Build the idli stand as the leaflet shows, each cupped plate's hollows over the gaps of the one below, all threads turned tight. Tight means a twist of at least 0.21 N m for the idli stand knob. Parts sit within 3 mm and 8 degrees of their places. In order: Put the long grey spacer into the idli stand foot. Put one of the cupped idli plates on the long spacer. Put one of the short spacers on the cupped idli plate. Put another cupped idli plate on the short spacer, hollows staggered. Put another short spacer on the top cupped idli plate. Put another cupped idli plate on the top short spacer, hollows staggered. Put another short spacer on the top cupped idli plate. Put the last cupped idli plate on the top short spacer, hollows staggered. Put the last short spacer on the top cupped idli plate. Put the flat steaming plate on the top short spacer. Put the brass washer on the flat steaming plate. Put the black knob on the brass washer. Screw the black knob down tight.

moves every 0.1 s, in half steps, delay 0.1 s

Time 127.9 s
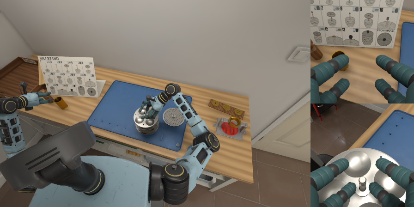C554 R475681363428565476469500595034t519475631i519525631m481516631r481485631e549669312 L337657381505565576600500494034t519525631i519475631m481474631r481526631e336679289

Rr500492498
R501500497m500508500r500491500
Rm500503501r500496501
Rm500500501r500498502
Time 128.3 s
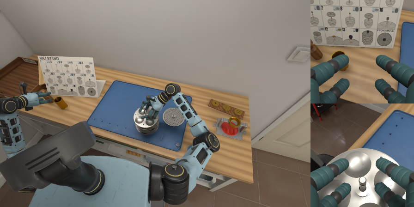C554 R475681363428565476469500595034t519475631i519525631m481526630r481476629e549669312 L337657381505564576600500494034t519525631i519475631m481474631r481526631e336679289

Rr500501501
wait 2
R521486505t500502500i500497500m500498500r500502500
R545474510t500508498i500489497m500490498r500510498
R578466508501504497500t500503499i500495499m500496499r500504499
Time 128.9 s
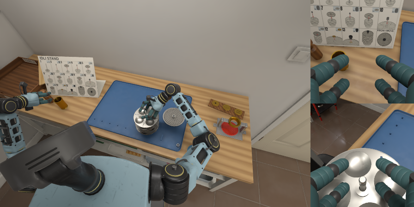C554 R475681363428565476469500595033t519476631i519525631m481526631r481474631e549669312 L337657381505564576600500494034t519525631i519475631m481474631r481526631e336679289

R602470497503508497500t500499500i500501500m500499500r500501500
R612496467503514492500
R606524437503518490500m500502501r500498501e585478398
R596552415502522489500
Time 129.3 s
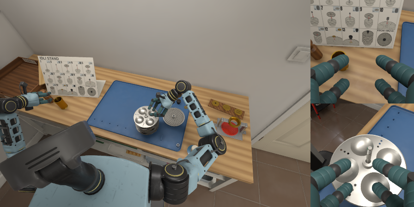C554 R490677363428567480473500596028t519478631i519522631m481522630r481478630e556665306 L337657381505565576600500493034t519525631i519475631m481474631r481526631e336679289

R586568406501524487500
R581578404500524485500
R578582407500524485500
R572584410500524485500
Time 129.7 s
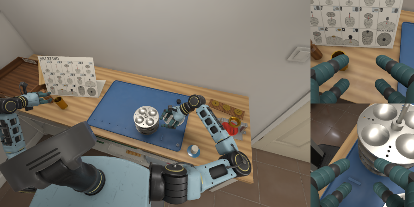C554 R505687349431572491487500599030t519477631i519523631m481523631r481477631e570658283 L337657381505564576600500493034t519525631i519475631m481474631r481526631e336679290

R568582415500522485500
R558572428499520487500
R549558444500516489500
R533536463499510492500
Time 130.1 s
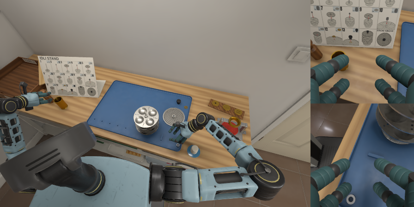C554 R517702335436577501502500600030t519477631i519523631m481523631r481477631e574627267 L337657381505564576600500494034t519525631i519475631m481474631r481526631e336679290

hold
R507506491
hold
hold
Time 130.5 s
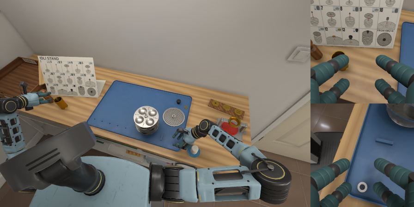C554 R520706331439579503505500600030t519477631i519523631m481523631r481477631e574624267 L337657381505564576600500494034t519525631i519475631m481474631r481526631e336679290

hold
hold
R499512498500510500500
R499526498500518500500t500505499i500492498m500492498r500508498
R499538498500520500500t500503500i500498500m500498500r500502500
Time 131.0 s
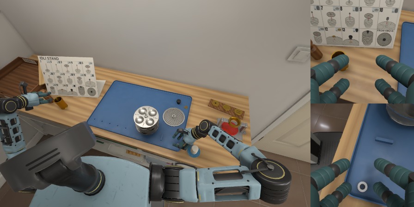C554 R520707331439579504508500600030t519477631i519523631m481523631r481477631e574624267 L337657381505565576600500494034t519525631i519475631m481474631r481526631e336679290

R500540500500520500500t500507498i500489497m500489497r500511497
R500540500t500499501i500501501m500501501r500499501
R501534497m500502501r500498501
R501524497t500497501
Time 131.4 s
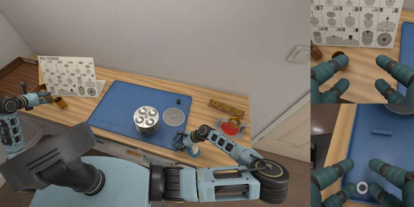C554 R520714332439579510517501598020t519481630i519517630m481517630r481483630e574626267 L337657381505565576600500494034t519525631i519475631m481474631r481526631e336679290

R499512498502502499500
R499504498
Rr500499500
hold
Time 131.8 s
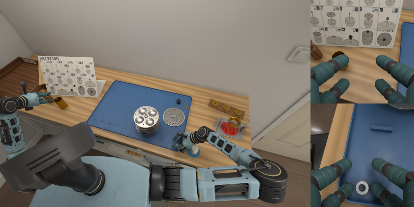C554 R520716332440579511518500598025t519479631i519520631m481520631r481480631e574627267 L337657381505564576600500494034t519525631i519475631m481474631r481526631e336679290

hold
Rm500487498r500513498
Rm500484495r500516495
Rm500484495r500516495
Rm500483492r500517492
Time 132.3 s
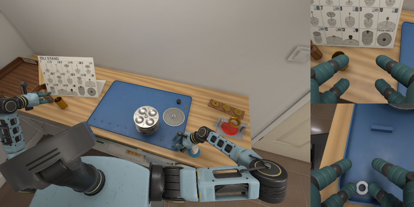C554 R520716332440579511518500598025t519479631i519520631m481514630r481486630e574627267 L337657381505564576600500494034t519525631i519475631m481474631r481526631e336679290

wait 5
R499474498
R498446501500498500500
R485416510500490500500
R468398523500478500500
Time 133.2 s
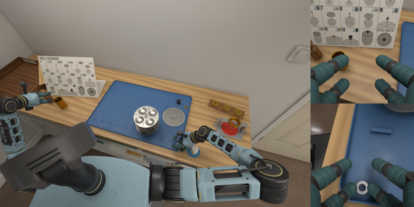C554 R520712332440579511518500598025t519479631i519520631m481514630r481486630e574625267 L337657381505565576600500494034t519525631i519475631m481474631r481526631e336679290

R447388536501466502500
R437388546499458503500
R433392554501456502500e488724580
R433396560500456500500e456718624
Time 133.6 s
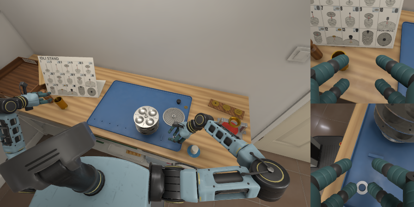C554 R510693338438578498498501600025t519479631i519520631m481514630r481486630e575642271 L337657381505564576600500494034t519525631i519475631m481474631r481526631e336679290

R427398565502452499500e426656667
R414400566501446497500e407586689
R408404566501444497500e402520684
R405410565501442497500e403464669
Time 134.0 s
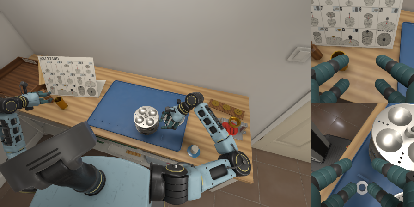C554 R501678347440578484475500597025t519479631i519520631m481514630r481486630e566661291 L337656381505565576600500494034t519525631i519475631m481474631r481526631e336679290

R406422567502444499500e403430647
R410438565502448499500e403416624
R422464558503458501500e411424595
R437486548503468501500e425442566
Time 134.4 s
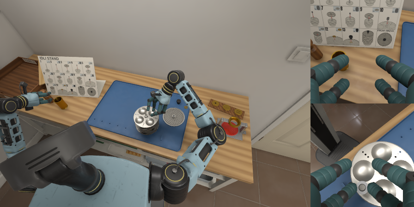C554 R486665359449578465445501583025t519479631i519520631m481514630r481486630e550653318 L337657381505565576600500494034t519525631i519475631m481474631r481526631e336679290

R462498530503480501500e454464535
Re476486516
hold
hold
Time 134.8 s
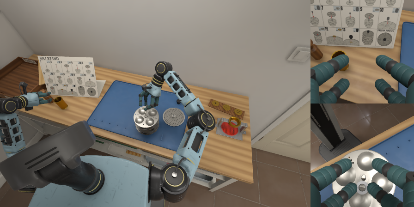C554 R478663365455579458433501574025t519479631i519520631m481514630r481486630e541646326 L337657381505565576600500494034t519525631i519475631m481474631r481526631e336679289

R502500499
hold
hold
R491500488e506492498
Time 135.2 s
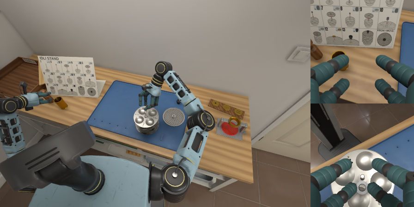C554 R478664365454579458433500574025t519479631i519520631m481514630r481486630e541646326 L337657381505565576600500494034t519525631i519475631m481474631r481526631e336679289

R482500481e507488497
R481506479e507490497
R485510482
R494516490
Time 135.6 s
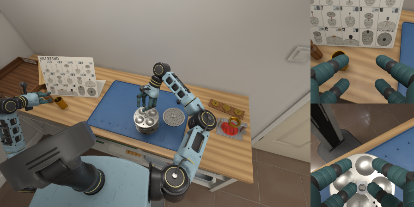C554 R475664363454579459433500574025t519479631i519520631m481514630r481486630e542645326 L337657381505565576600500494034t519525631i519475631m481474631r481526631e336680290

R498522494
R501526497
R501532497
R501540497
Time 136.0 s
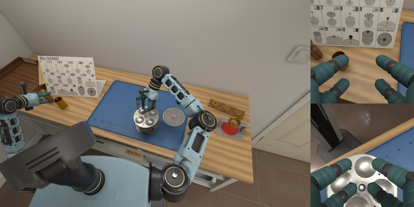C554 R474669362454579459433500574025t519479631i519520631m481514630r481486630e543646325 L337657381505565576600500494034t519525631i519475631m481474631r481526631e336679290

R501548497
R503548497
R501540497
R501526497
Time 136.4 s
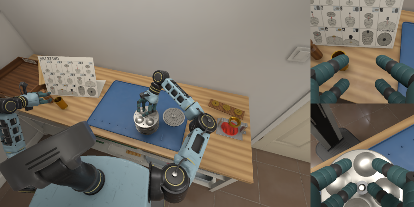C554 R474675362454579459433500574025t519479631i519520631m481514630r481485630e543649325 L337657381505565576600500494034t519525631i519475631m481474631r481526631e336679290

hold
hold
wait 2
Rm500510500r500489500
Rm500508498r500491499
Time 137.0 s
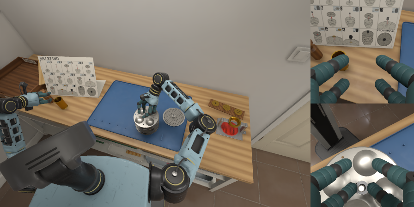C554 R474678362454579458433500574025t519479631i519520631m481514630r481485630e543651324 L337657381505564576600500494034t519525631i519475631m481474631r481526631e336679290

Rr500491499
Rm500509500r500492500
Rm500505502r500497501
Rm500502502r500500501
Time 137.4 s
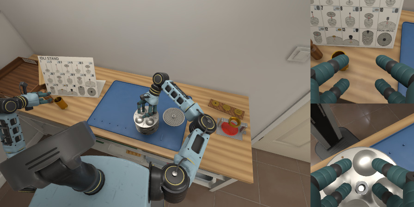C554 R474678362454579459433500574025t519479631i519520631m481522629r481476629e543651324 L337657381505565576600500494034t519525631i519475631m481474631r481526631e336679290

Rr500501501
Rm500499501
Rr500501501
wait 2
R520484514t500496500i500505500m500501500r500499500
R540472531
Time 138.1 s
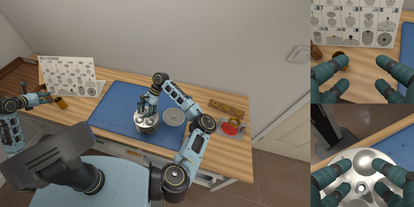C554 R474678362454579459433500574025t519479631i519520631m481524631r481476631e543651324 L337657381505565576600500494034t519525631i519475631m481474631r481526631e336679290

R572470553499508503500
R596486563497518503500
R612522561494534507500
R618560548494546511500
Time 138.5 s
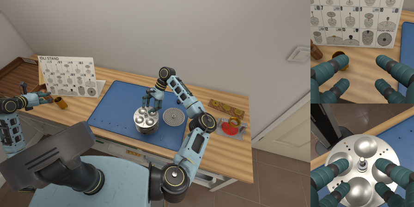C554 R486674371451577460437500578033t519475631i519525631m481525631r481475631e544648324 L337657381505564576600500494034t519525631i519475631m481474631r481526631e336679290

R616592538492554514500e554532451
R613608531492558514500
R607612527494558513500
R598610524496556512500
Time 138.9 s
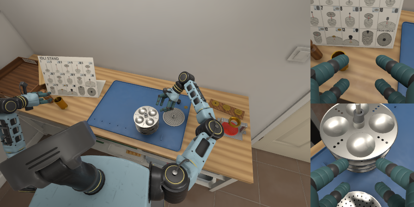C554 R504689378434571474464500593034t519475631i519525631m481525631r481475631e553654316 L337657381505564576600500493034t519525631i519475631m481474631r481526631e336679289

R583596519498548511500
R563576514499538509500
R540548508
R520522503501512502500
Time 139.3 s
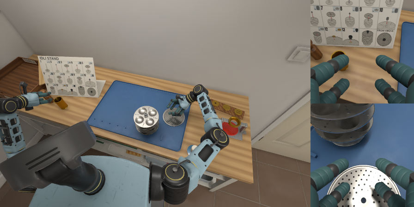C554 R516703382426566490487500599034t519475631i519525631m481525631r481475631e555659311 L337657381505564576600500493034t519525631i519475631m481474631r481526631e336679289

R506506500
hold
hold
hold
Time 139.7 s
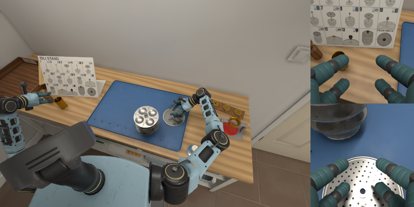C554 R519706383425566494492500600034t519475631i519525631m481525631r481475631e556660310 L337657381505564576600500494034t519525631i519475631m481474631r481526631e336679289

hold
hold
R497500499
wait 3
R501498497
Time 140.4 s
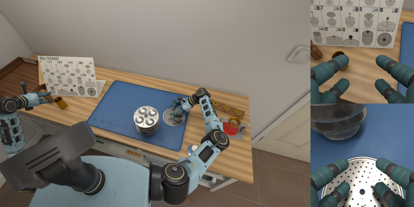C554 R519706383425566494492500600034t519475631i519525631m481525631r481475631e556660310 L337657381505564576600500494034t519525631i519475631m481474631r481526631e336679289

hold
R501502497
R501520497
R499542498
R499552498
R499550498
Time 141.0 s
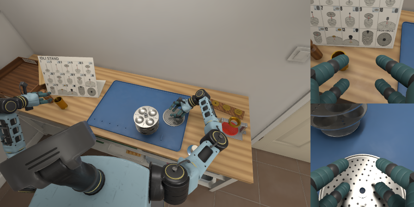C554 R519710383425565494492500600034t519475631i519525631m481525631r481475631e555661310 L337657381505564576600500494034t519525631i519475631m481474631r481526631e336679289

R500534496
R500518496
hold
hold
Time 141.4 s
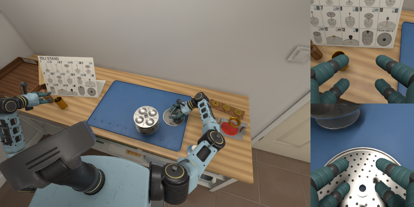C554 R519716383425566494492500600034t519475631i519525631m481525631r481475631e553664311 L337657381505564576600500494034t519525631i519475631m481474631r481526631e336679289

hold
Rm500491500r500508500
Rm500484496r500516496
Rm500484496r500516496
Rm500484495r500516495
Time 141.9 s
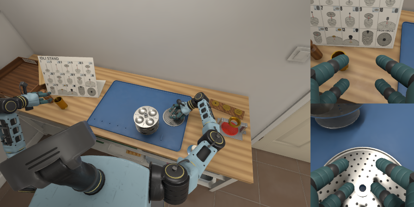C554 R519716383425566494492500600034t519475631i519525631m481517630r481483630e553664311 L337657381505565576600500494034t519525631i519475631m481474631r481526631e336679289

Rm500484494r500516494
Rm500483493r500516493
Rr500516493
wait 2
R499472498500496500500
R499444498500494500500
R499406498500490500500e512462508
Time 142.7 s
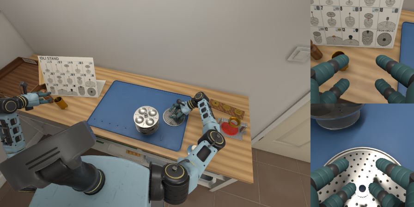C554 R519714383425566493491500600034t519475631i519525631m481516630r481484630e553663311 L337657381505565576600500494034t519525631i519475631m481474631r481526631e336679289

R499378496500486500500
R495360493500484500500
R486354491500482500500
R470354484500480500500
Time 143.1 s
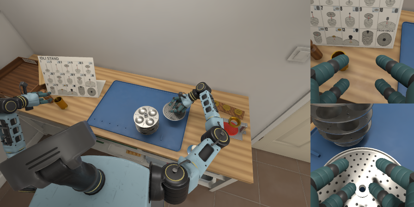C554 R518694382426566488484500599034t519475631i519525631m481516630r481484630e555657312 L337657381505564576600500494034t519525631i519475631m481474631r481526631e336679289

R454360477501478502500
R431376467501476502500e494462517
R410394458500476500500
R392420448498476501500
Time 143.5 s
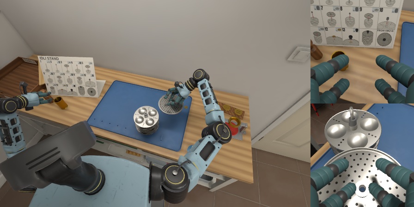C554 R510672379428566479472500596034t519475631i519525631m481516630r481484630e555650314 L337657381505565576600500494034t519525631i519475631m481474631r481526631e336679290

R379444442498478501500
R371468439499480503500
R371486439499482503500
R386498446499486503500e479508517
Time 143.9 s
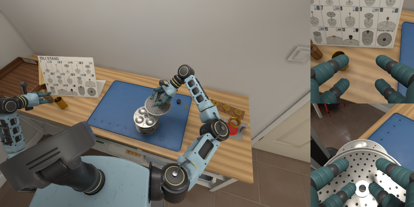C554 R490663370431566470460500592034t519475631i519525631m481516630r481484630e553648317 L337657381505565576600500494034t519525631i519475631m481474631r481526631e336680290

R410502456501490502500
R444502472501494502500
R473502485
hold
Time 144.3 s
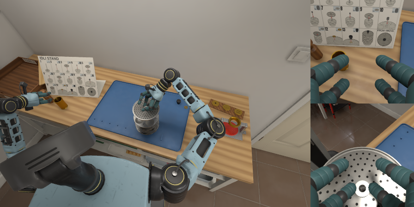C554 R475663363433566466455500589034t519475631i519525631m481516630r481484630e550649319 L337657381505564576600500494034t519525631i519475631m481474631r481526631e336679290

hold
hold
R499508496
R499516496
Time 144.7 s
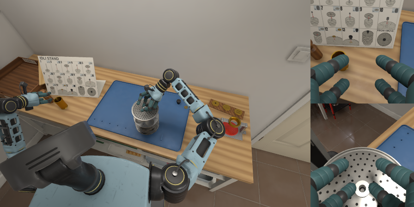C554 R475664363433566466455500589034t519475631i519525631m481516630r481484630e550649319 L337657381505565576600500494034t519525631i519475631m481474631r481526631e336679290

R499522496
R501526497
R501528497
R501530497
